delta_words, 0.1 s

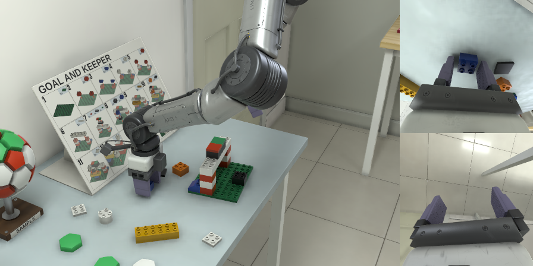R 205 808 1562, 43 85 -28, -20 -22 -96, 94. L -136 723 991, 0 100 0, 35 0 94, 48. Base. Camera 1492, 0 50 87, 100 1 0

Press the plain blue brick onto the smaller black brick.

L left 1 tipaway 0 close 40 B500500500
